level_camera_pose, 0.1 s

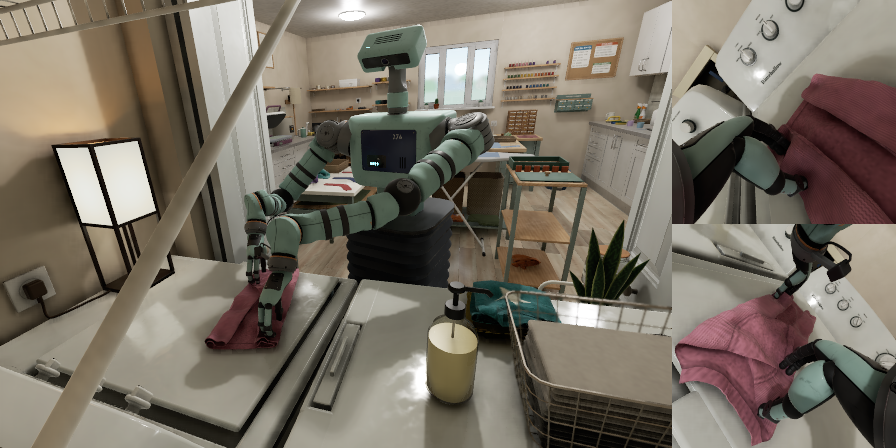R -239 442 808, 0 100 -1, -11 -1 -99, 52, tips 13 7 105, 18 71 106, 3 72 105. L -159 443 584, 0 100 -1, 22 1 98, 40, tips 12 -11 105, 18 -64 105, 4 -64 105. Base. Camera 470, -2 35 94, 100 6 0
R440611452500600499489499401052t500500500i500500500m500500500 L460611396500600499522501598040t500500500i500500500m500500500 B500500500

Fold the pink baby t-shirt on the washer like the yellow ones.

R440612452500600500489500401026t501520497i500488499m500492499 L460612396500600499522501598037t500497500m500501500
